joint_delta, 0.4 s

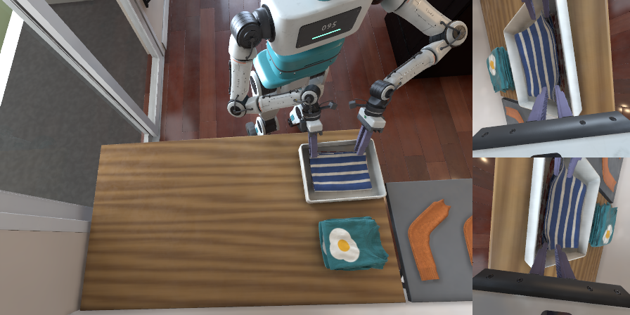R joints 15 17 -53 124 -11 -100 -23, 428 -90 854, 62 -6 -78, 75 -23 62, 20. L joints 60 46 -89 119 29 -58 -23, 484 91 854, 55 -30 -78, -75 23 -62, 20. Torso joints 396. Base. Camera 670 -442 1899, -31 4 -95, 33 94 -7

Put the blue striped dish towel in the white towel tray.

R499490490542489449495500 L517530503555519472505500 B500500500
